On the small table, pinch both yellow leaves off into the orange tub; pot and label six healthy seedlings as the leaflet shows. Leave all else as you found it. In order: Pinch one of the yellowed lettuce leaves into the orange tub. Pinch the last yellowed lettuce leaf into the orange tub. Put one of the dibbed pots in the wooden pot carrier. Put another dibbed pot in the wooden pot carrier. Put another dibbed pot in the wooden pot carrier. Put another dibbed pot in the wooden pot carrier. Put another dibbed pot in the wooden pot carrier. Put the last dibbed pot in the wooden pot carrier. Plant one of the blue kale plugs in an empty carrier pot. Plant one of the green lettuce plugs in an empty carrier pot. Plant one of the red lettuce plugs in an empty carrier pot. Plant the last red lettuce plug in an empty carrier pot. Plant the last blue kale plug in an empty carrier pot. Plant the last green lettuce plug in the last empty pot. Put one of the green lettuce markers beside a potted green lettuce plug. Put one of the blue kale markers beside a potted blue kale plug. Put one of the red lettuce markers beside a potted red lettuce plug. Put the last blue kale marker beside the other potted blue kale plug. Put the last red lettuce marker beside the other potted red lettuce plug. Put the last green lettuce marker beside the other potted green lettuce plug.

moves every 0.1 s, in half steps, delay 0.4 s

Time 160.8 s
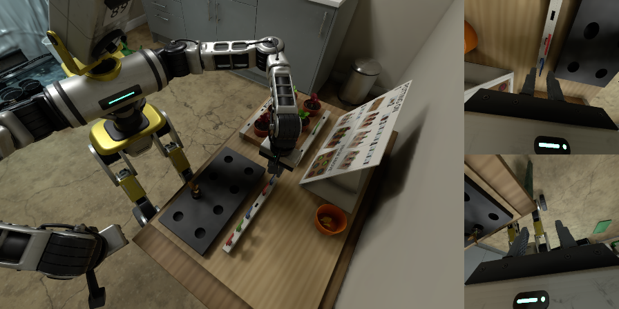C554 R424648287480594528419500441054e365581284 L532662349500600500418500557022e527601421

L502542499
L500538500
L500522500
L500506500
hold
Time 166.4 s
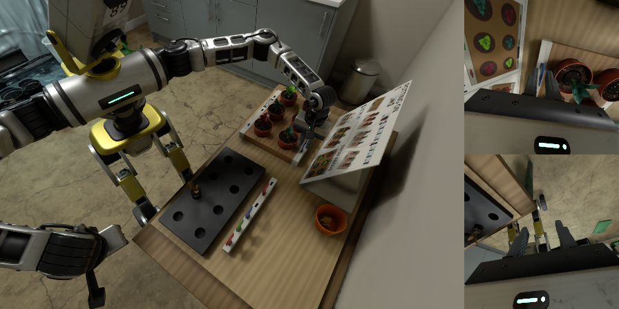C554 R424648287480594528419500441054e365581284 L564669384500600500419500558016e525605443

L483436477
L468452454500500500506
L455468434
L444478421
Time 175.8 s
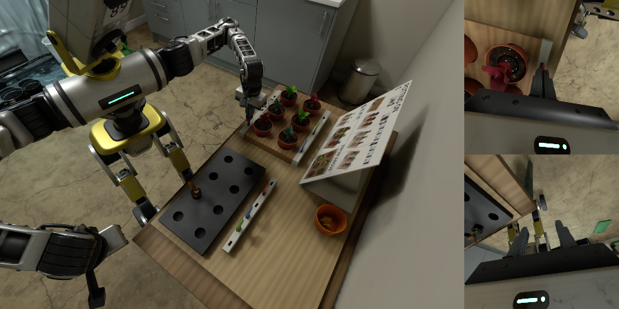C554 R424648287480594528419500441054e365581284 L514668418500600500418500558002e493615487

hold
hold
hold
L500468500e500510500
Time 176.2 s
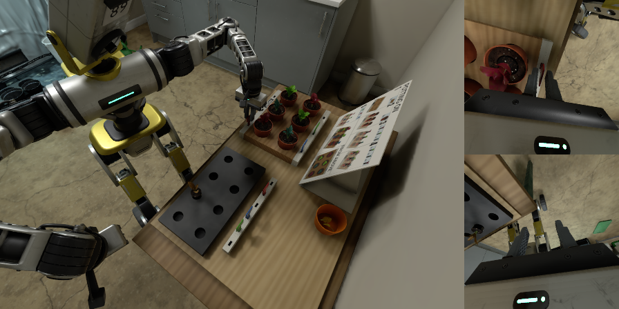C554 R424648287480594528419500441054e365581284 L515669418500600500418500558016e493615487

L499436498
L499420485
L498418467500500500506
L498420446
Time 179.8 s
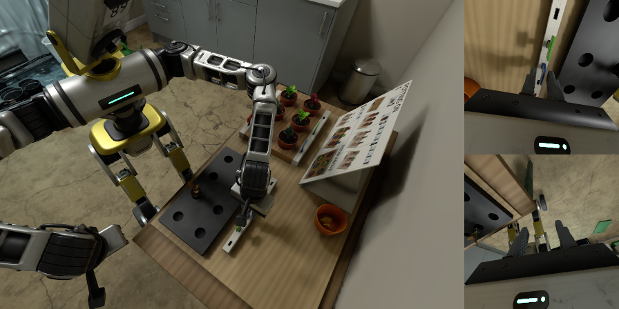C554 R424648287480594528419500441054e365581284 L511671318500600500418500557022e518605389

hold
L500500500
hold
hold
hold
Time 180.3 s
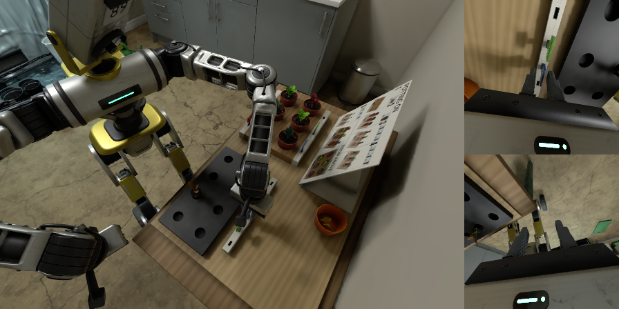C554 R424648287480594528419500441054e365581284 L511671318500600500418500557005e518605389

L502486499
L502468499
L502450499
L504440503
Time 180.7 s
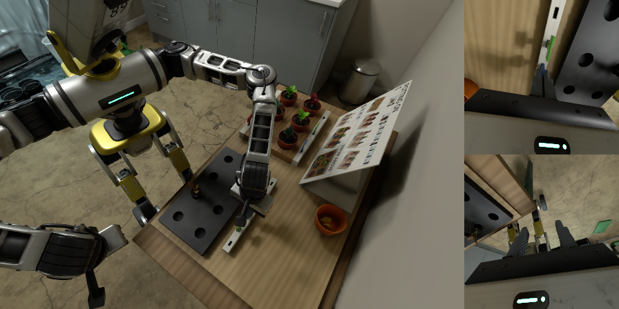C554 R424648287480594528419500441054e365581284 L511671319500600500418500558002e518605389

L512436523
L524440548
L536446569
L541452580
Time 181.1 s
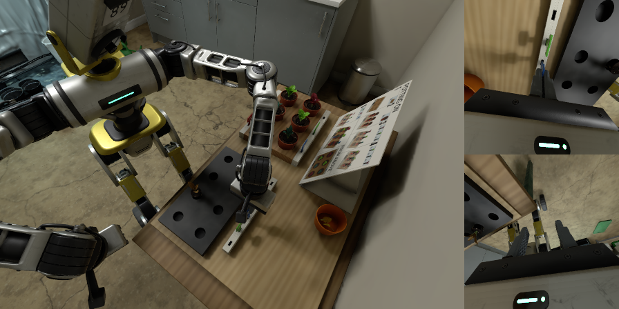C554 R424648287480594528419500441054e365581284 L511661319500600500418500557002e519600390

L541454587
L539456588
L535460590e510486586
L530464593e505488588
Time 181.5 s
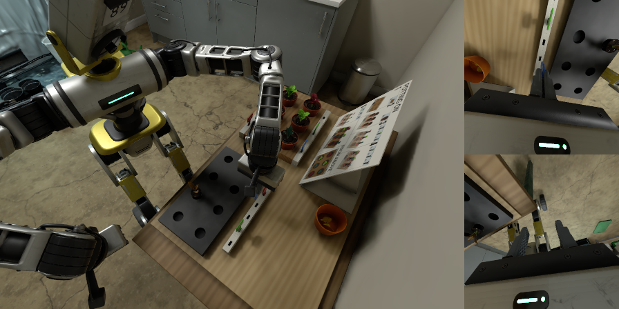C554 R424648287480594528419500441054e365581284 L518649332500600499418501557002e524595405

L524468599
L519472601
L512476602
L508480603
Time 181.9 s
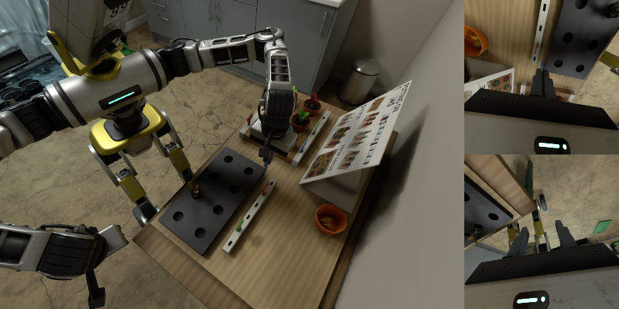C554 R424648287480594528419500441054e365581284 L525640353500600499418501557002e526593425

L502484604
L498492606
L498498606
L498504606
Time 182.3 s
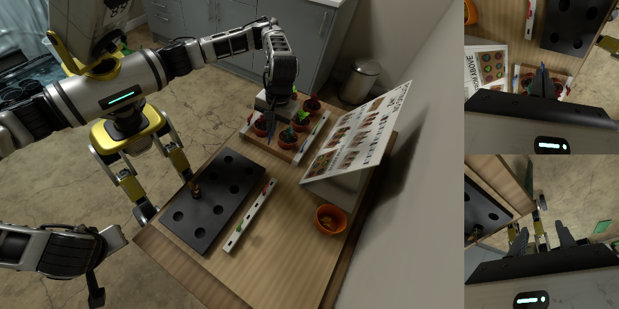C554 R424648287480594528419500441054e365581284 L528635375500600499418501557002e523596445

L500514605
L505522605
L507530601
L508538598
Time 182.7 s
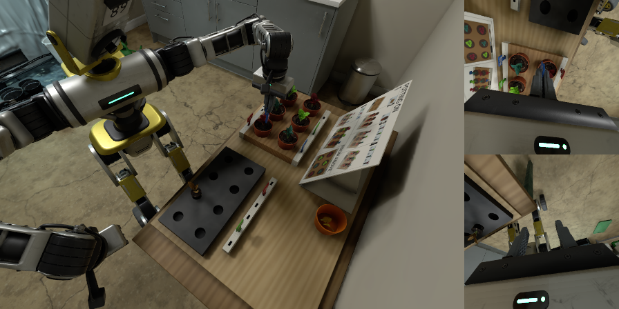C554 R424648287480594528419500441054e365581284 L527634398500600499418501557002e515603465

L510546595e422522565
L512554589e419500560
L514562581e421484552
L515566569e434488538
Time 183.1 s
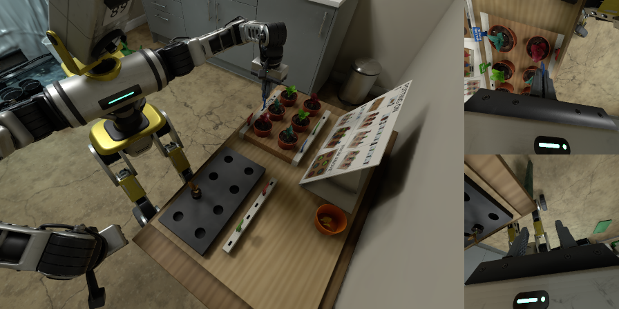C554 R424648287480594528419500441054e365581284 L528640420500600499418500558002e501613481

L510558543
L502546517
L500528504
L500514500
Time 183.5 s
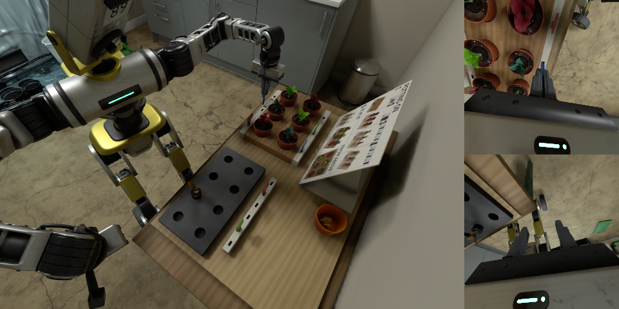C554 R424648287480594528419500441054e365581284 L530654438500600500418500557002e484612492

L500506500
hold
hold
hold
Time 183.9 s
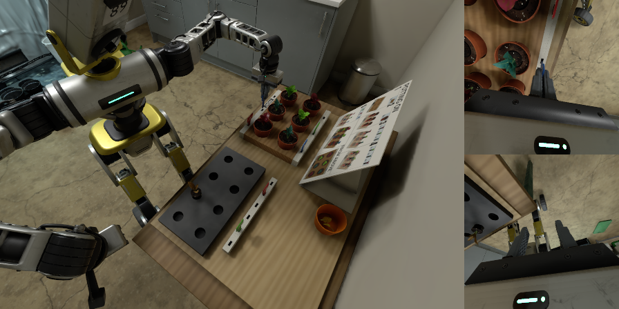C554 R424648287480594528419500441054e365581284 L530661441500600500418500558002e482611493

hold
L500502500
L500506500
L498510501500502500500
L498510501
L500510500
L500512500
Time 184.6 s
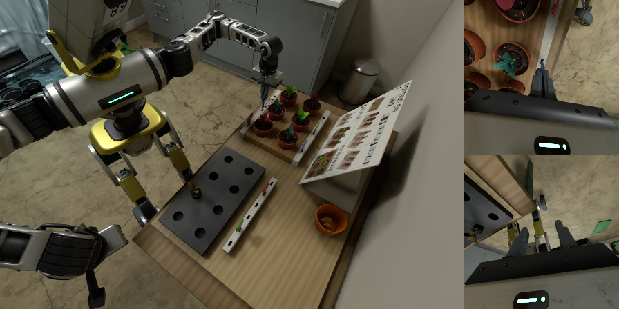C554 R424648287480594528419500441054e365581284 L530661441500600500418500557002e481611493

L501512502
L501512502
L500512500
L500510500
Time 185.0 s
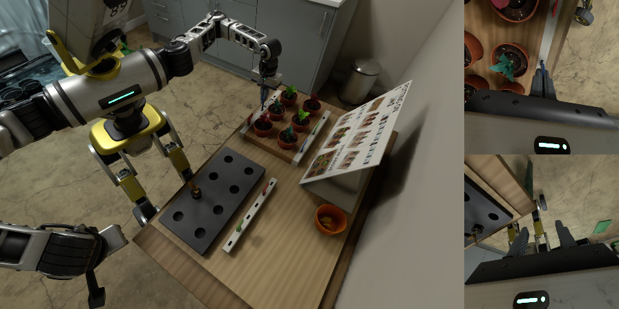C554 R424648287480594528419500441054e365581284 L530664441500600500419500558002e481611493

L500510500
L500512500
L500512500
L500508500e498508501
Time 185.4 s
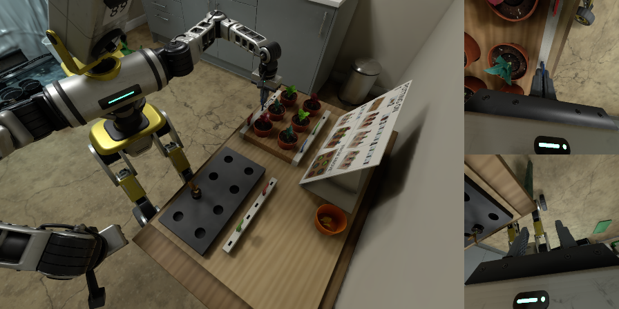C554 R424648287480594528419500441054e365581284 L530666441500600500419500558002e481611493

L500502500500500500514
hold
hold
hold
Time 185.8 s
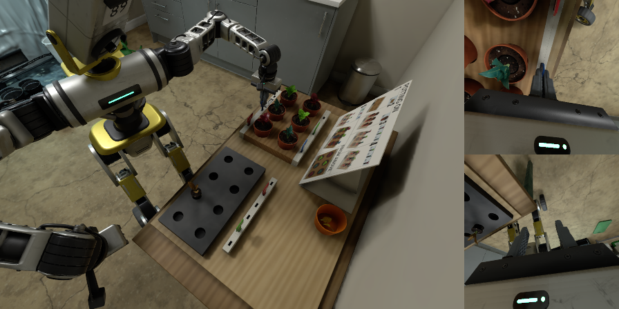C554 R424648287480594528419500441054e365581284 L530669441500600500419500558002e481611493

hold
hold
hold
L500470500
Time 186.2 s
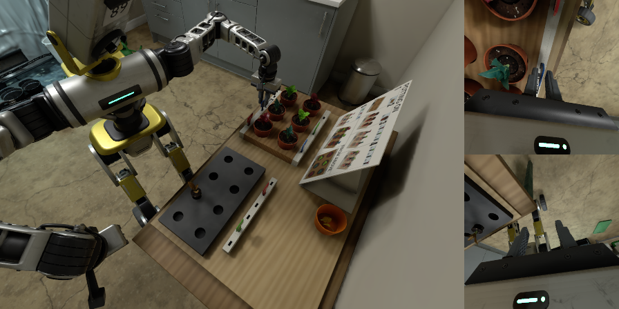C554 R424648287480594528419500441054e365581284 L530669441500600500419500558016e481612493

L498438496
L487430475502500499500
L476438452505500497506
L472450431507500496500e554498473
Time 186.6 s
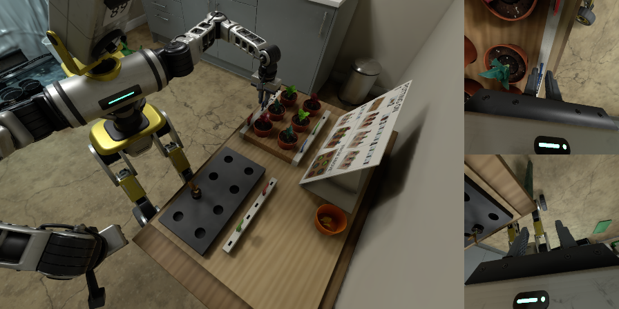C554 R424648287480594528419500441054e365581284 L530666441500600500419500558016e481612493

L472462415504498495500e569496460
L478476405504498495500e583488443
L488488402505500497500
L497500399505500497500
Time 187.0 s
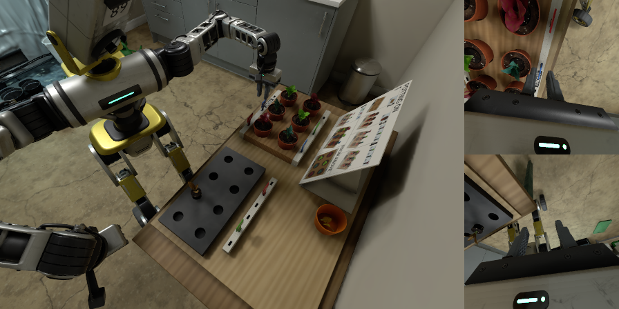C554 R424648287480594528419500441054e365581284 L526652431502600503419500558022e488610490

L504510398505500497500
L508514398504500498500
L509514399503500496500
L507514400503500496500
